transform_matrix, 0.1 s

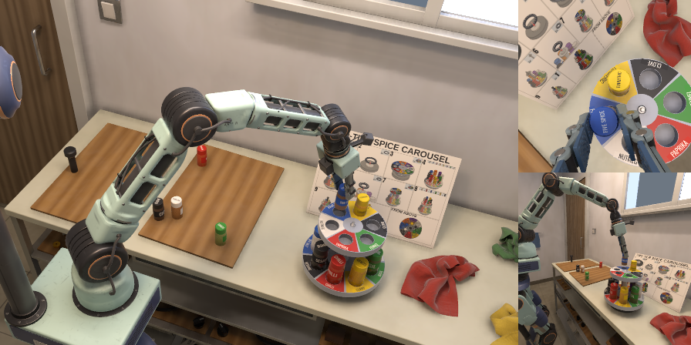R 503 -454 305, 29 -20 -94, -59 -81 -1, 33. Base. Camera -556 -506 1302, 70 19 -68, 32 -94 6
matrix: 0.757 -0.588 0.287 0.503 -0.553 -0.809 -0.199 -0.454 0.349 -0.008 -0.937 0.305; gripper: 0.033
base: 0.000 0.000 0.000

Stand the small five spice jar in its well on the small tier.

matrix: 0.757 -0.589 0.284 0.503 -0.552 -0.808 -0.204 -0.455 0.350 -0.002 -0.937 0.295; gripper: 0.025
